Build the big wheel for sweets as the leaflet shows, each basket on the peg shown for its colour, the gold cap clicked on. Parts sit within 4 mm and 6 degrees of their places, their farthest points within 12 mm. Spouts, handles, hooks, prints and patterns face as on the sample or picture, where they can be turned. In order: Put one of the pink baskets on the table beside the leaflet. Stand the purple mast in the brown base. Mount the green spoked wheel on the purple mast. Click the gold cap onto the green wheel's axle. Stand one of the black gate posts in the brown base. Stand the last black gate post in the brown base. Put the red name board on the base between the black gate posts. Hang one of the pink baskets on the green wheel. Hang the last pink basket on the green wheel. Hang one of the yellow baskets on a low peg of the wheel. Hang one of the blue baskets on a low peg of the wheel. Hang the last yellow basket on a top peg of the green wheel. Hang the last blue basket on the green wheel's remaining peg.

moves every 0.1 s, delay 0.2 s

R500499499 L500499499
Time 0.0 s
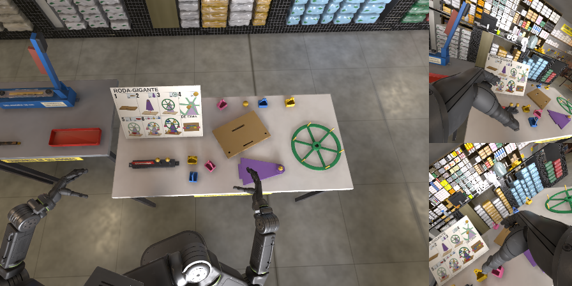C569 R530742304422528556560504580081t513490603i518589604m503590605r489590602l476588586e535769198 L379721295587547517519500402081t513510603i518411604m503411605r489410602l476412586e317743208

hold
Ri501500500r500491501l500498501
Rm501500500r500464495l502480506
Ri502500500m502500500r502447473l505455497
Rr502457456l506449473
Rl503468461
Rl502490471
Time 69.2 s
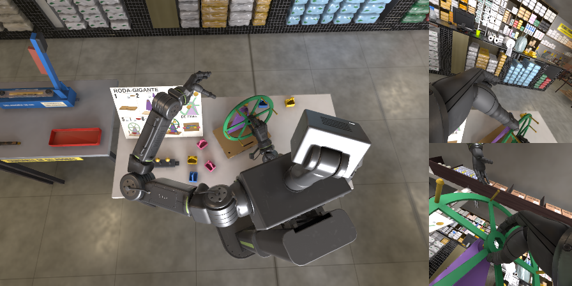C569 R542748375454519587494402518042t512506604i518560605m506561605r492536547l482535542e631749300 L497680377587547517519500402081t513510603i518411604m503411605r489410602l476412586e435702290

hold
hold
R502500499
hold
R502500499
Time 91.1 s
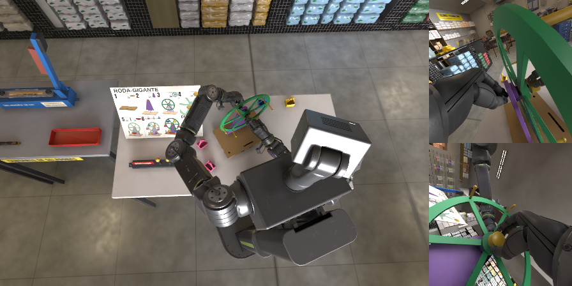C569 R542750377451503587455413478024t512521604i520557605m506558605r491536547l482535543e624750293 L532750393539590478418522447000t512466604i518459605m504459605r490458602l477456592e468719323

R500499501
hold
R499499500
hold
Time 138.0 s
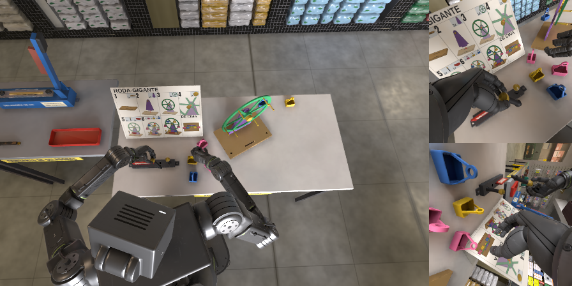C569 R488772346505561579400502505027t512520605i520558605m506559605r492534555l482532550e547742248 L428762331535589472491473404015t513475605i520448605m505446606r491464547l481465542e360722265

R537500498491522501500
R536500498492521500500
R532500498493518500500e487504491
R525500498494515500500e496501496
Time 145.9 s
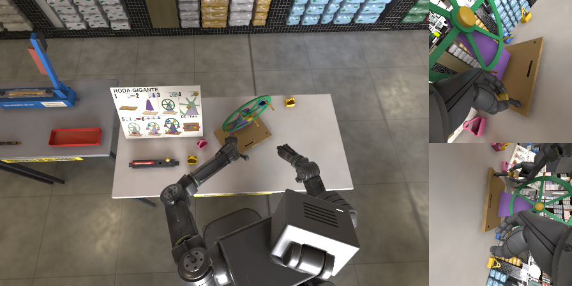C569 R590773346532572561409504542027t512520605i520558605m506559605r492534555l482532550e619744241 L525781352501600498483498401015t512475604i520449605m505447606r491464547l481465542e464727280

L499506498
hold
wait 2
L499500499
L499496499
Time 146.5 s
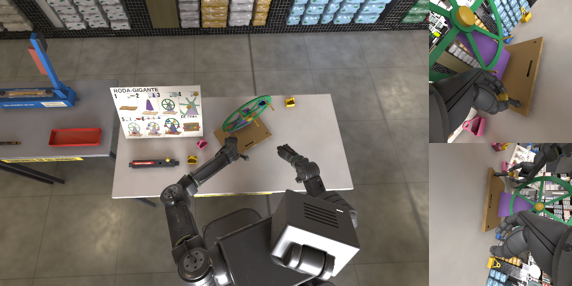C569 R590773346532572561409504542027t512520605i520558605m506559605r492534555l482532550e619744241 L525781352501600498483498401015t512475604i520449604m505447605r491464547l481465542e464727280

L498495500
L498496500
Lt500491498i500502500m500505499
L499500499
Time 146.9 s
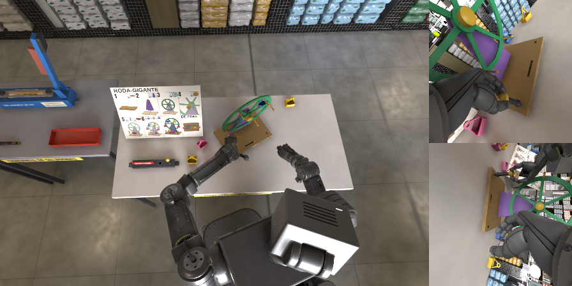C569 R590773346532572561409504542027t512520605i520558605m506559605r492534555l482532550e619744241 L524781353501600497483497401015t513475605i520449604m505447606r491464547l481465542e464727280

L500503499m500506498
L500505499
L500504499
L499503499
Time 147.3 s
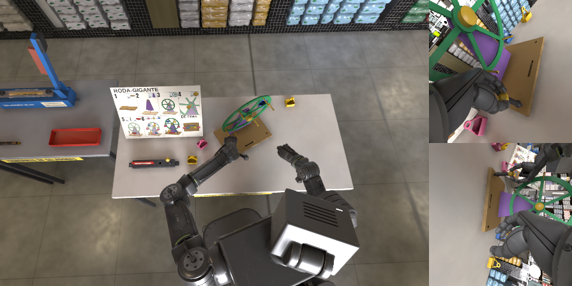C569 R590773346532572561409504542027t512520605i520558605m506559605r492534555l482532550e619744241 L524781353501600497483498401015t513475605i520448605m505446606r491464547l481465542e464727280

Lt501489497i499504499m500507497
Lt501488496
Li499505498m500508497
hold
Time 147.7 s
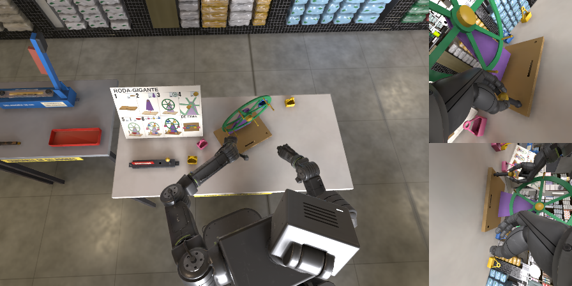C569 R590773346532572561409504542027t512520605i520558605m506559605r492534555l482532550e619744241 L524781353501600497483498401015t513475604i520448605m505446606r491464547l481465542e464727280

L499503499
L499505499i499504499
hold
L499505498
hold
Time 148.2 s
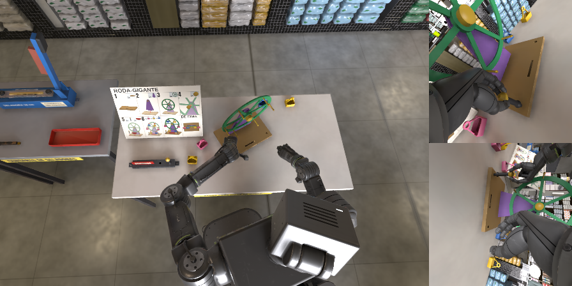C569 R590773346532572561409504542027t512520605i520558605m506559605r492534555l482532550e619744241 L524782353501600498483498401015t513475604i520448605m505446606r491464547l481465542e464727280

hold
L499500498
L499496498
L499495499
L498496501
Lt500492498i500503499m500506498
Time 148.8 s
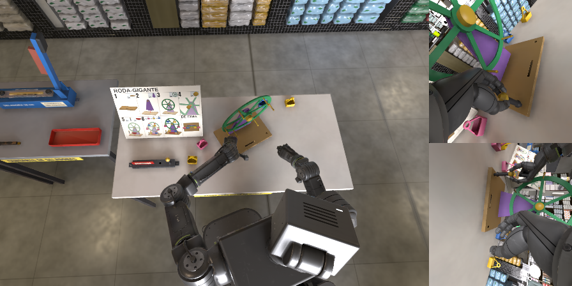C569 R590773346532572561409504542027t512520605i520558605m506559605r492534555l482532550e619744241 L524781353501600497483497401015t513475604i520448605m505446606r491464547l481465542e464727280

L499500500
L499503499
L499505499i499503499
L499504499
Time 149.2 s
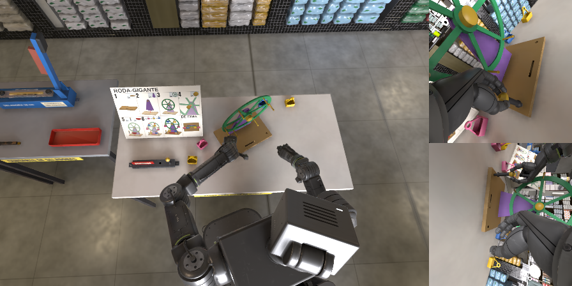C569 R590773346532572561409504542027t512520605i520558605m506559605r492534555l482532550e619744241 L524781353501600497483498401015t513475604i520448605m505446606r491464547l481465542e464727280

hold
L500502498t501490497m500507497
Lt501489497i499504499m500508497
Lt501488497
hold
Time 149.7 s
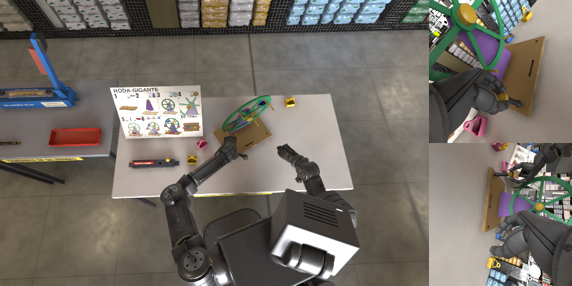C569 R590773346532572561409504542027t512520605i520558605m506559605r492534555l482532550e619744241 L524782353501600497483498401015t513475604i520448605m505446606r491464547l481465542e464727280

L499503499
L499505499i499505499
hold
L500505498
hold
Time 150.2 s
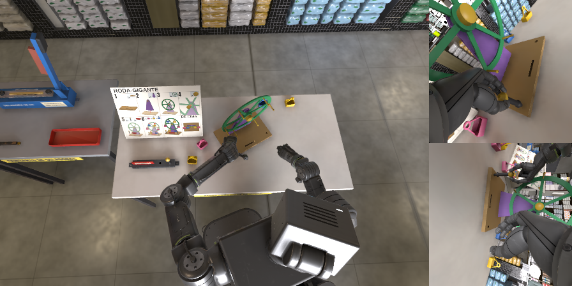C569 R590773346532572561409504542027t512520605i520558605m506559605r492534555l482532550e619744241 L524782353501600498483498401015t513475604i519448605m505446606r491464547l481465542e464727280

hold
L499505498
hold
L499504498
L499500498
L499496498
L498495498
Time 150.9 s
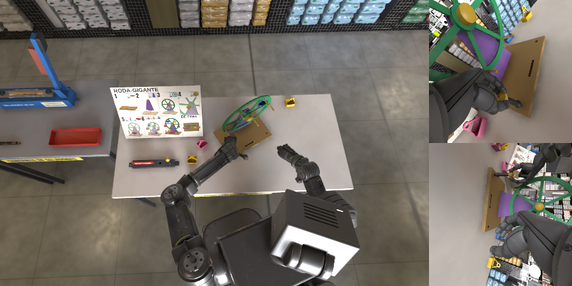C569 R590773346532572561409504542027t512520605i520558605m506559605r492534555l482532550e619744241 L524782353501600498483498401015t513475604i519449605m505446606r491464547l481465542e464727280

hold
Lt500492498i500503499m500506498
L499500499
L499503499
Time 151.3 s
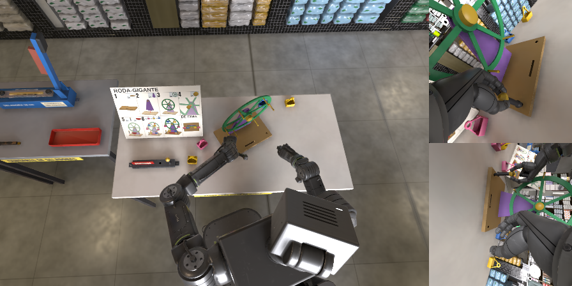C569 R590773346532572561409504542027t512520605i520558605m506559605r492534555l482532550e619744241 L523781353501600497483498401015t513475604i520449605m505446606r491464547l481465542e463727280

L499505499
L500504499
hold
Lt500490497m500507497
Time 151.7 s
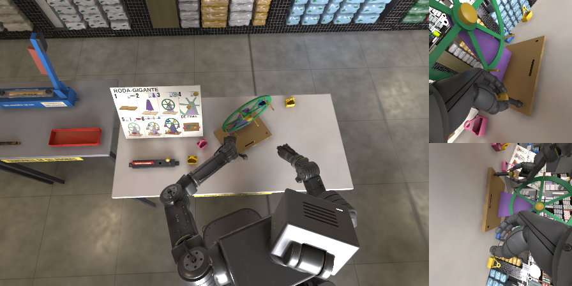C569 R590773346532572561409504542027t512520605i520558605m506559605r492534555l482532550e619744241 L523781353501600497483498401015t513475604i520449605m505446606r491464547l481465542e464727280

Lt500488497i499504499m500508497
hold
hold
L499504498
L499506498
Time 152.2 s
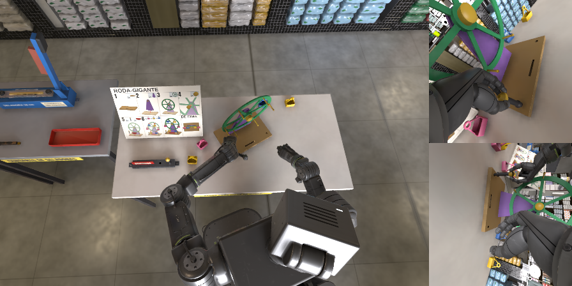C569 R590773346532572561409504542027t512520605i520558605m506559605r492534555l482532550e619744241 L524781353501600497483498401015t513475604i520449605m505446606r491464547l481465542e464727280

hold
hold
Lt501489497m500507498
Lt501488496m500508497
hold
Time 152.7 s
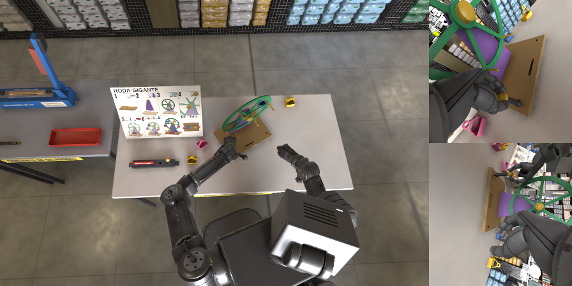C569 R590773346532572561409504542027t512520605i520558605m506559605r492534555l482532550e619744241 L523783353501600498483498401015t513475604i520449605m505446606r491464547l481465542e464727280

L499502499
L501503498t501482494i499507497m499511496
L503504496t502478492i499509496m499512495
L504506494
L503506495i498508497m500512495
L501506497t502478492
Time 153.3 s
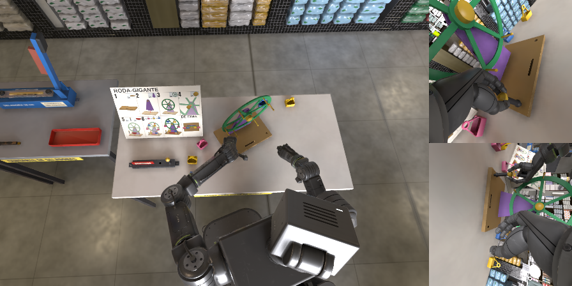C569 R590773346532572561409504542027t512520605i520558605m506559605r492534555l482532550e619744241 L524783353501600498483498401014t513475604i520450604m505447605r491464547l481465542e465728280

hold
hold
hold
hold
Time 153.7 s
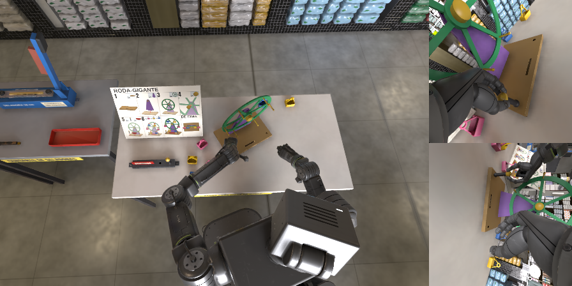C569 R590773346532572561409504542027t512520605i520558605m506559605r492534555l482532550e619744241 L525784352501600498483498401014t513475604i519450604m505447605r491464547l481465542e465728279

L500503498
L501505498e501499501
L501506498
L500507498
hold
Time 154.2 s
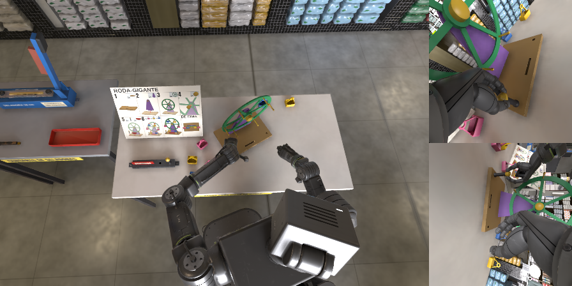C569 R590773346532572561409504542027t512520605i520558605m506559605r492534555l482532550e619744241 L525785352501600498483498401014t513475604i519450604m505447605r491464547l481465542e465728280

L500504498
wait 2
L500501499
L500499499t501482494i499505498m499508497
Lt500494498i500502499m500503499
